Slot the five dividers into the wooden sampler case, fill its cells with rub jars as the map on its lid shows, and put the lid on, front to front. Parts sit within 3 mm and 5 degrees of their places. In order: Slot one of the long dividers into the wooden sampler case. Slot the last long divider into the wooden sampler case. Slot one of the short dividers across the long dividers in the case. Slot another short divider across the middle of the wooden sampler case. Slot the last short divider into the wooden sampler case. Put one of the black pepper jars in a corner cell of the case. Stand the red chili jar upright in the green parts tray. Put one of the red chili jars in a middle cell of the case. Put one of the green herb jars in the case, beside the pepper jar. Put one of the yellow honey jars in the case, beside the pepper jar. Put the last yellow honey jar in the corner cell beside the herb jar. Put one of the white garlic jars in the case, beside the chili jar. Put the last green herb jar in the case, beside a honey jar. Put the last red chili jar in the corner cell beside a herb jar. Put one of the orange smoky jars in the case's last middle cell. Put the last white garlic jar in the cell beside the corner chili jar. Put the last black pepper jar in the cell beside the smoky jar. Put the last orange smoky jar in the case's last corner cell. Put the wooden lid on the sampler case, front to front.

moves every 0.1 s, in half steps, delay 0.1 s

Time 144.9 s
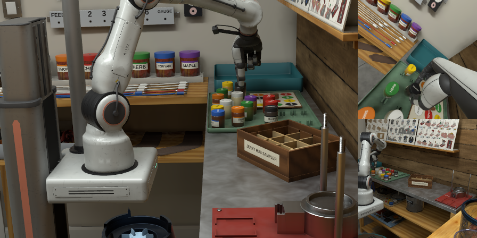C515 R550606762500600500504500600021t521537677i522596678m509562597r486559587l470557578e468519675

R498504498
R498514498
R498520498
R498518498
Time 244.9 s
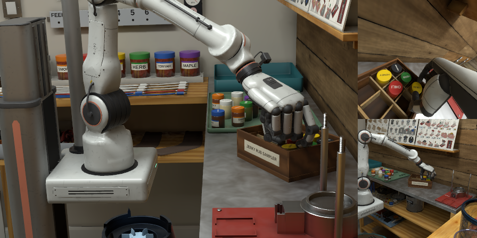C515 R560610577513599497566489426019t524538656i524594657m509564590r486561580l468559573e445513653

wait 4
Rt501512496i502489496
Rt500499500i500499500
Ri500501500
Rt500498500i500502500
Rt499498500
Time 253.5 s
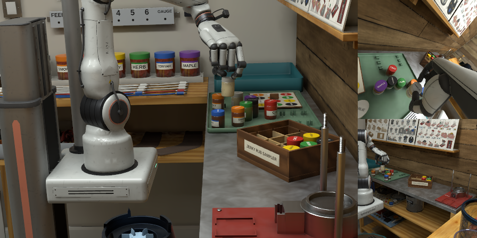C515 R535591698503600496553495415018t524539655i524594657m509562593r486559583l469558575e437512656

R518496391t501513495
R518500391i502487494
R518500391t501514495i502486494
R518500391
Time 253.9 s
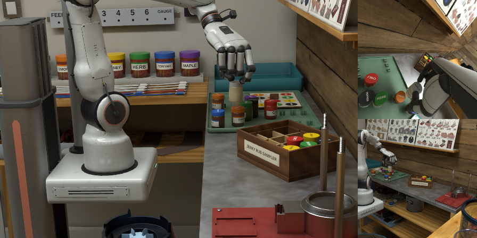C515 R539591675503600497553495416018t524539655i524594657m509562594r486560584l470558576e427513650

R518498391499500496500t502515494i503485493m500501499l500500499
R518498391
R515500393t502517494i503484493r499500499
R518500391
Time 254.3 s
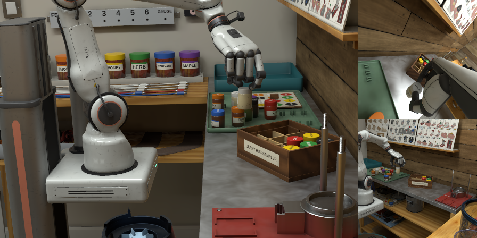C515 R543591655504600498554496416019t524539655i525594657m509563593r486560583l469558575e420514651

R518500389497502496500t501518493i502483492m500500499r500501499
R518500391
R517500393t501519492i503482492m500500498r500501498l501501499
R517498393497500496500
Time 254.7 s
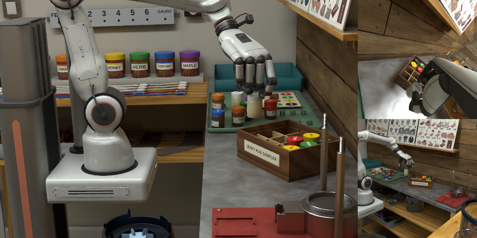C515 R548591628505600498553495416019t524539655i524594657m509563592r486560582l469558575e420514658

R517498393t502520491i504481491
R517498393
R519500398499502496500t502521491i503480490m500500499r500500499l500500499
R516500405
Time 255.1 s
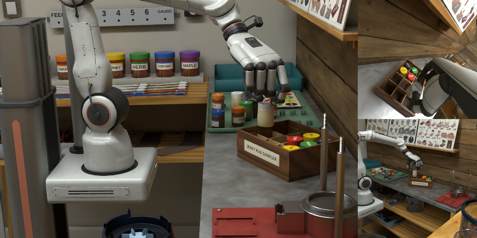C515 R551591608506600498554495416019t524539655i525594657m509563591r486560581l470559574e425513661

R514500417t502522491i503479490m500501498r500501498l500500499
R510502435
R508502451
R506504469
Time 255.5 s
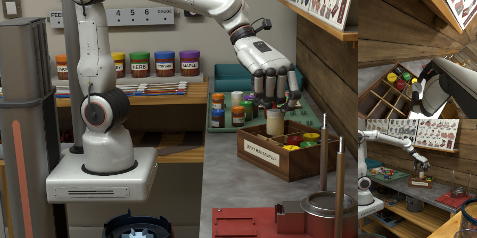C515 R554591592507600498553495415019t524539656i524594657m509564589r486561580l469559573e434512660

R504506484
hold
hold
R498498500
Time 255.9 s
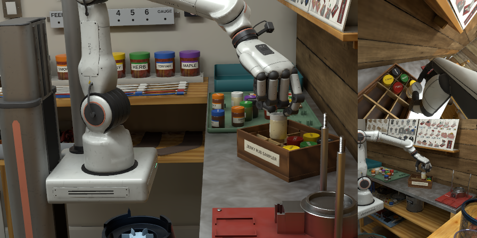C515 R555592588507600497553494415019t524539656i524594657m509564589r486561580l469559573e436512659

hold
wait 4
R500498502
hold
hold
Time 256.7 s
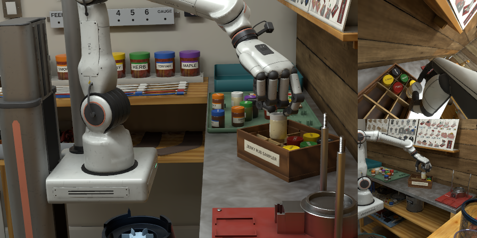C515 R555592589508600497553493415019t524539656i524594657m509564589r486561580l469559573e436512659

hold
R498508502502500496500
R498520502505500495500
R496534501505500495500
R496544501502500496500
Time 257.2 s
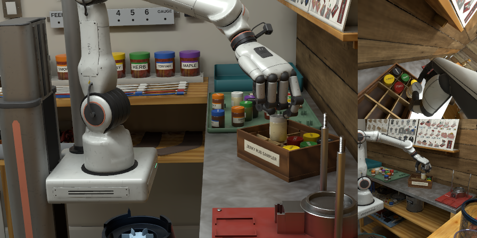C515 R555594589510600499553494415019t524539656i524594657m509564589r486561580l469559573e435512659

R498548502
R500550500
R500542500
R498532500
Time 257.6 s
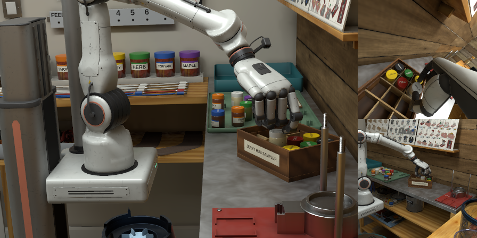C515 R555606589511599500553494415019t524539656i524594657m509564589r486561580l469559573e438512658

R498522502
R500514500
hold
R498502500
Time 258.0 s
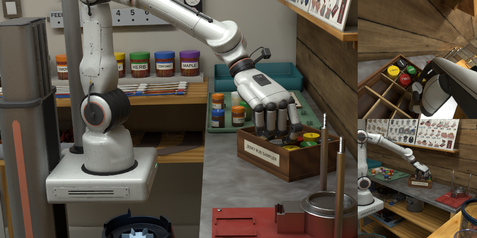C515 R555610589511599500553494415019t524539655i524594657m509564589r486561580l469559573e439512657

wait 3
Rt501512496i502489496
Rt500501500i500499500
Rt500499500i500501500
Rt500498500i500502500
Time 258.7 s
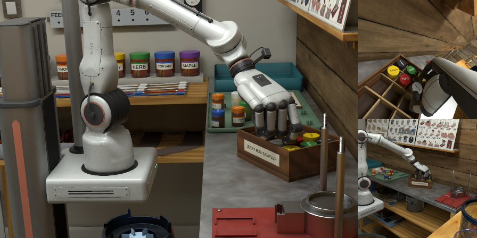C515 R555610589511599500552494415019t524539655i524595657m509564589r486561580l469559573e439512657

Rt500497500
Rt500498500
R500492502
R500482502
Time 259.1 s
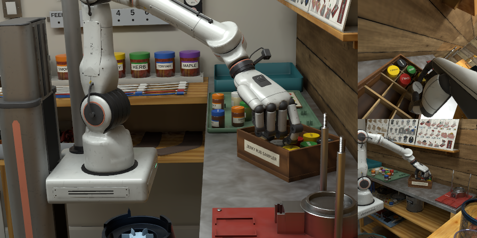C515 R555610589511599500552494415023t524537655i524597657m509564589r486561580l469559573e439512657

R499466506m500500501r500500501l500500501
R498448514500498500500m500498506r500500504l501498505
R497446538500496500500i500500499m500497510r500499506l500498504
R495464570500494502500m500498511r500499506l502496505
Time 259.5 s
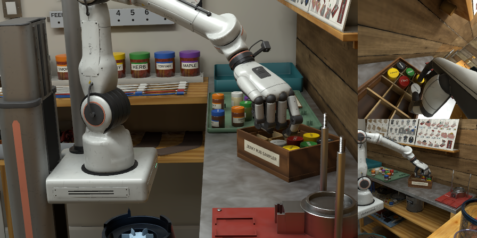C515 R555602592512599500553493416022t524536655i524597657m509563593r486561582l469558575e434512660

R494484592500492502500t500500499m499500509r500497508l501497505
R495494602500490502500m499500506
R495498604499490504500r500500503
R495500606499490504500m500500502r500500503l501500502
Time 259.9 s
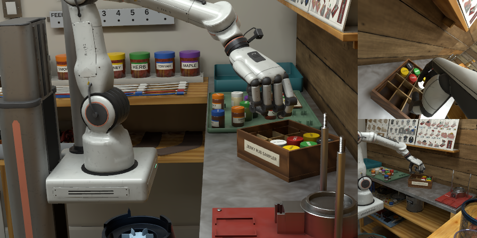C515 R554598612511599499558493419021t524537654i524597656m508562604r486558591l470554581e425514661

R495502606501490504500
R495502606502490502500l501501502
R495502604502490502500r500499501
R495502604501490504500l500501501
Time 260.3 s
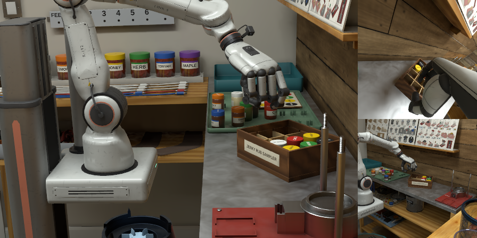C515 R552598634510599497563492423022t524536654i524597656m509562605r486558593l470555583e420514657

R495502604501490504500l500501501
R495502606501490504500l500500501
R495500606501488504500
R495500606501488504500
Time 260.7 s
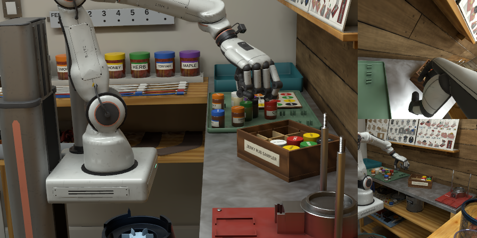C515 R551598657508600496569492428022t524536654i524597656m509562605r486557594l470555584e423514652

R495502604501490504500
R497502604501490504500
R497502604501490504500
R495500600502490502500
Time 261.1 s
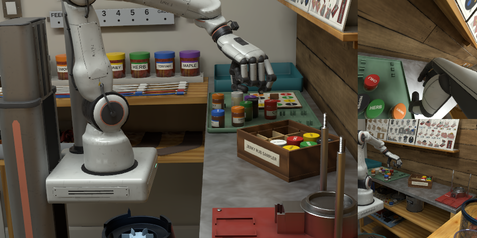C515 R550598680507600495574492433022t524536654i524597656m509562605r486557594l470555585e431513653

R494504592502490502500
R496508582503492504500
R498516562504494502500
R499526538502496502500
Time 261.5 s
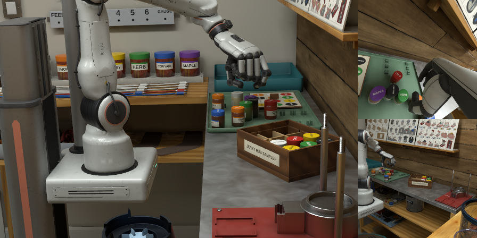C515 R549600700505600495578493438022t524536654i524597656m509562605r486557594l470555585e438512657

R498528518
R499522504
R498512498
R498504498
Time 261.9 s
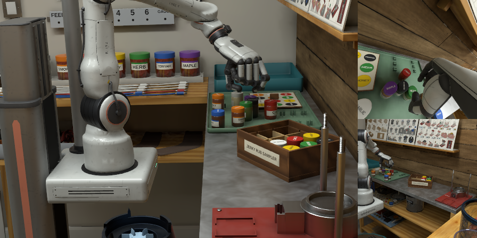C515 R548605703505600495579494438022t524536654i524597656m509562605r486557594l470555585e440512659

hold
hold
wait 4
R501498496
hold
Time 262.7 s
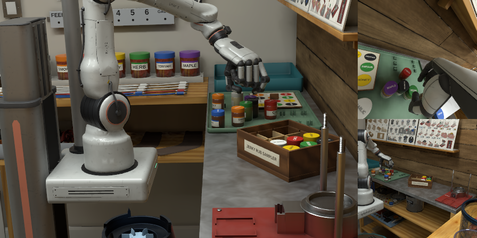C515 R548605703505600496579494439022t524536654i524597656m509562605r486557594l470555585e440512658

hold
hold
R498508498t500498500i500502500
R497518496
R497528496500500498500
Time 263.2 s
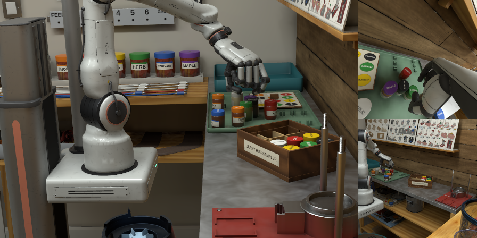C515 R548607703504600496579494439024t524535654i524598656m509562605r486557594l470555585e440512659

R499530496
R499524496
R498514498
R498506498
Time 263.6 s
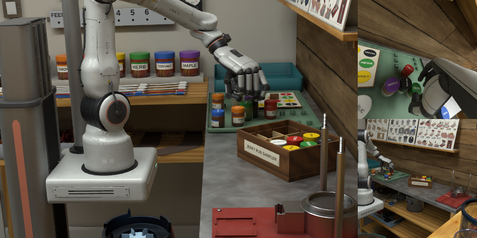C515 R548612703505600496579493439024t524535654i524599656m509562605r486557594l470555585e441512659

hold
hold
R500502498t500504500i500497500
R500504498t500507500i500495500
hold
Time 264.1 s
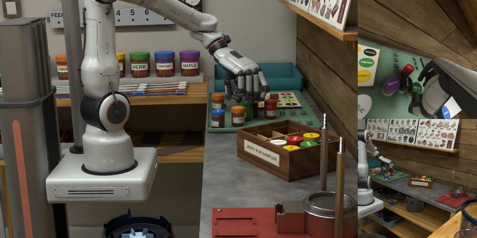C515 R548613703505600496579493439022t524536654i524597656m509562605r486557594l470555585e442512660

Rt500498500i500499500
Rt501501499i501496498m500500499r500500499l500500499
Rm500500497r500500497l500501498
Rt500503499l500501497
Rt500503499m500500497r499501497
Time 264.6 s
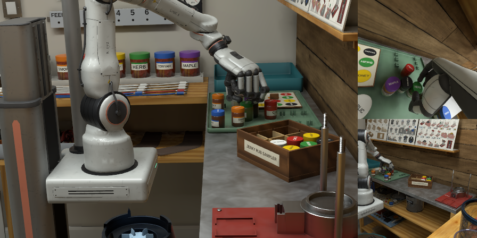C515 R548613702505600496579493439019t524538654i524595656m509562604r486557593l470555584e442512660

R498498500i500497500
Rl501500499
R498496498m500500499r500500499
R500494498
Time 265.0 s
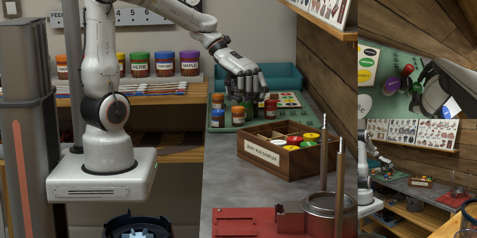C515 R548613703505600496579493439019t524538654i524595656m509562601r486558590l470556581e442512660

R500486498t500505499i500495499m500500499r500500499l500500499
R498474498t500506499i501495498m500500498r500501498
R498452498i501494498l500500499
R500434498t501507498i501493498m500500498l501500498
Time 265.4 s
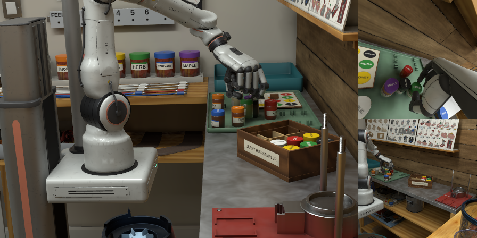C515 R548607702505600496579493439018t524539655i524594657m509562599r486558588l469556580e440512658

R502422488t501508497i501492497r500500499
R505424474t501509497m500500499r500500499l501501499
R513444445502500500500t501510497i502491497m500500499r500500499l500501499
R520468418i502490496r500501499
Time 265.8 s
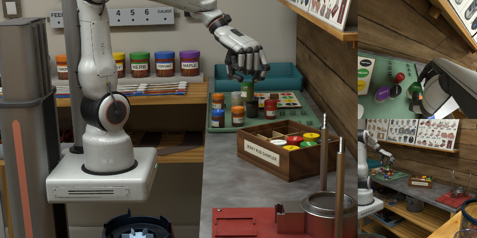C515 R550592697505600497579494439018t524539655i524594657m509562598r486558587l470557579e435512654

R522488402502500500500
R523496398t501511496i502489495m500501498r500500499l501500499
R525498398500500498500
R525498396t501513495i502488495r500500498
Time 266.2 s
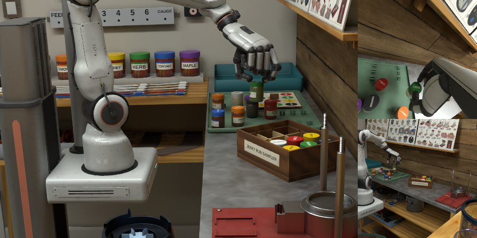C515 R555591676505600499579496439018t524539655i525594657m509563596r486559586l470557578e428513653

R525500396500502498500
R525500396500502498500t501514495i502486494m500500499l500501499
R525498396
R525498398501500496500t501515494m500500498r499501498l500500499
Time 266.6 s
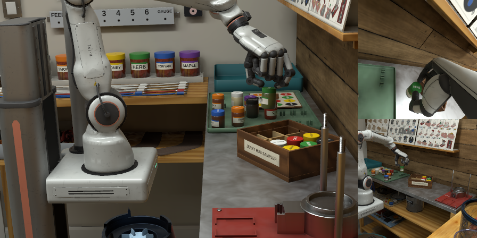C515 R561591653504600500579497439018t524539655i524594657m509563595r486559585l469558577e427513656

R525498398t501516494i502485494
R523500398
R525500400498502498500t502517493i503484493m500500499r500501499l501501499
R524500406500502498500
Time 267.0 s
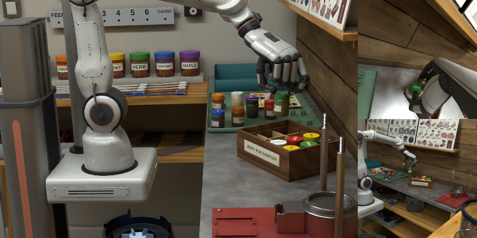C515 R566591634505600502579497439018t524539655i524594657m509563594r486559583l469558576e430513658

R521500416t501518493i503482492m500500498r500501498l501501499
R517500426
R513500441t501519492i503481491l500500499
R512502455
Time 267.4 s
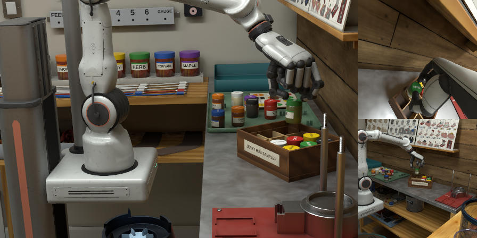C515 R571591615505600502579497439018t524539655i524594657m509563592r486560582l469559575e440512657

R507504473500500498500t502520491i504480490m500501499r500501499l500500499
R502506486
Rt502522491i504479490m500501498r500501498l500500499
hold
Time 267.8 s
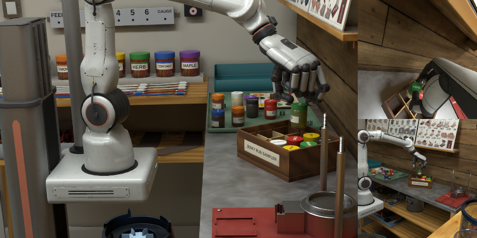C515 R572592611506600503579497439019t524539655i524594657m509564590r486561581l469559574e442512657

hold
hold
hold
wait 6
R498506500502502496500
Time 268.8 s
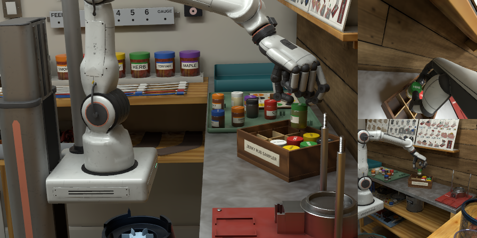C515 R572592611506600503579497439019t524539655i524594657m509564589r486561580l468559573e441512657

R496516499505502495500
R496530499507500495500
R496538499505500495500
R496548499502500496500
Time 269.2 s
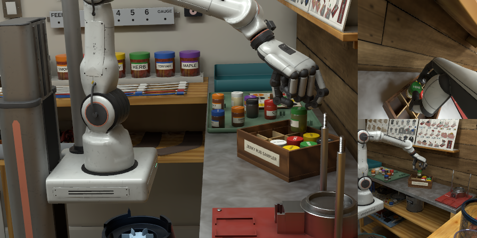C515 R572597612509599506578497438019t524539655i524594657m509564589r486561580l468559573e441512657

R498550500
R500546500
R498536500
R498524500
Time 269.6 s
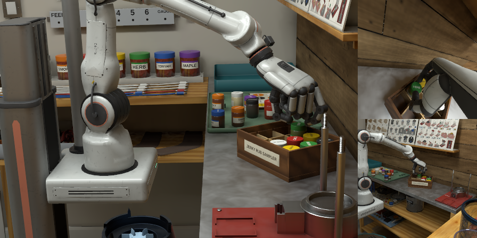C515 R572607612510599507578496438019t524539655i524594657m509564589r486561580l468559573e443512656

R498516500
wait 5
Rt501511496i502489495
Rt501500500i500499500
Rt500499500i500501500
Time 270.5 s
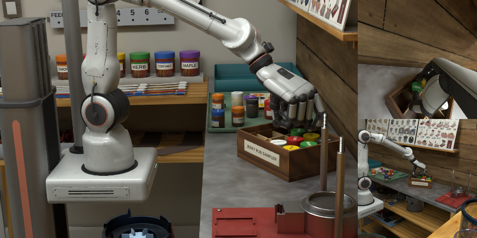C515 R572610611511599507578496438019t524539655i524594657m509564589r486561580l468559573e444512655

Rt500498500i500502500
hold
hold
R498494500i500502501
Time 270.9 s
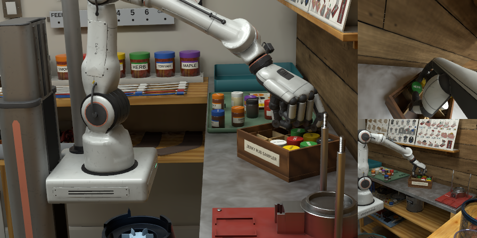C515 R572610612511599506578496438021t524537655i524595657m509564589r486561580l468559573e444512655

R498484500
R499466504500498500500m500499503r500499502l500499502
R498446512500494500500i500500499m500499508r500496505
R498444528500486500500m500499508r500496506l501498507
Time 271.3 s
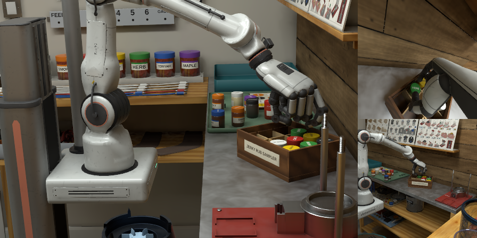C515 R572606612510599507579496439022t524537655i524597658m509563591r486560581l468558574e443512656

R498462550500474500500i500499499m500500509r500498508l501499505
R498484564498466500500m500499508
R497494568498464500500m500499507r500499504l501500502
R497498570500464498500r500500503l501500502
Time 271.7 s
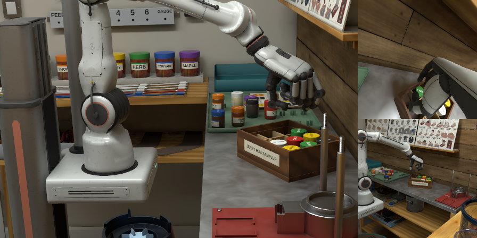C515 R571599623509599506590495456021t524537655i524596657m509562603r486557589l469557579e438512658

R497500572500462498500r500500503l500500502
R497500570500462498500r500500503l500500502
R497498570500462498500r500500502l500500502
R497500572500464498500
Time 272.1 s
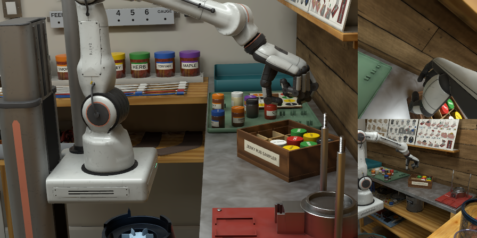C515 R571598641508599507599493486020t524537655i524596657m509562605r486557593l469557582e434512658

R497500572500464500500l501499502
R497500570500462500500
R497500568500464498500
R497500570500464498500
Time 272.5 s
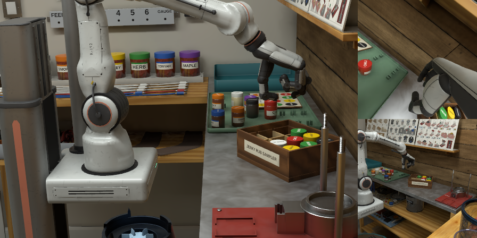C515 R570598656507600506599492514020t524537655i524596657m509562605r486557594l470556584e435512658

R497500572500464500500
R497500570500462500500
R497500570502462500500
R497500570502464500500
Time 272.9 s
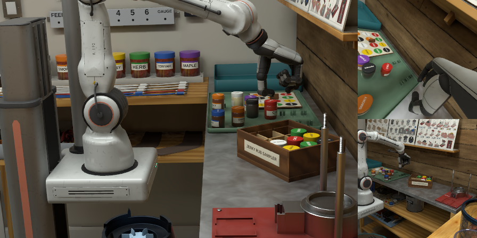C515 R570599672505600506591493541020t524537655i524596657m509562605r486557594l470556584e438512657

R497500570500464498500
R495500570500464498500
R497500570500464500500
R497500568500464500500
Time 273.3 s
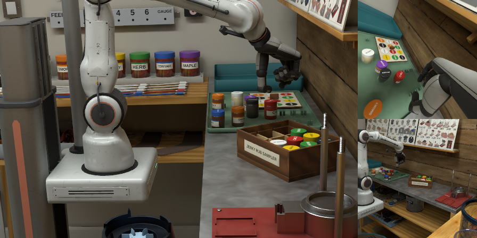C515 R569598687505600505577493564020t524537655i524596657m509562605r486557594l470556584e443512657

R497500568500464500500
R496502562500466500500
R497506556500470500500
R499516540502478500500
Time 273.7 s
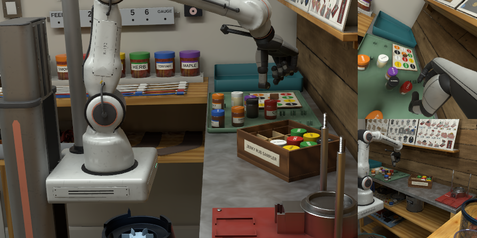C515 R569599701504600504558495581020t524537655i524596657m509562605r486557594l470556584e451513658

R499528526502488500500
R498530512502494500500
R498522504
R498510498
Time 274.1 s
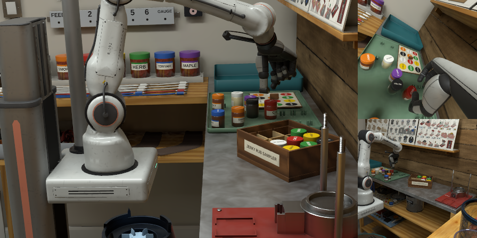C515 R569605705503600505553494585020t524537655i524596657m509562605r486557594l470556584e455514659

hold
hold
hold
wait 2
R498508500t499497500i499503500
